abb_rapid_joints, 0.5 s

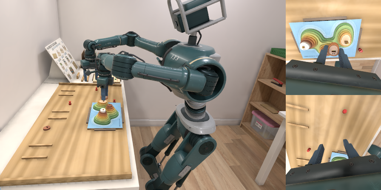R joints 101 48 -105 84 -82 84 100, 526 -291 133, 0 0 -100, -91 -42 0, 58. L joints 98 -1 -102 79 101 -80 62, 435 -80 112, -1 0 -100, -27 -96 0, 33. Torso joints 396. Base. Camera 404 874 574, -17 -89 -42, -99 14 9
T_ROB_R: MoveAbsJ [100.8,47.7,-104.7,83.8,-81.9,84.3,99.7], vmax, fine, tool0;
T_ROB_R: g_MoveTo 58.4;
T_ROB_L: MoveAbsJ [98.1,-0.8,-102.2,79.4,100.7,-79.8,62.5], vmax, fine, tool0;
T_ROB_L: g_MoveTo 32.6;
Set_torso [396.3];
Set_base [0.0,0.0,0.0];

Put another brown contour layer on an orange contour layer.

T_ROB_R: MoveAbsJ [100.9,47.8,-104.6,83.8,-81.9,84.3,99.7], vmax, fine, tool0;
T_ROB_L: MoveAbsJ [95.9,-9.4,-102.9,68.1,100.7,-79.1,65.6], vmax, fine, tool0;
T_ROB_L: g_MoveTo 21.3;
Set_base [0.0,0.1,0.0];
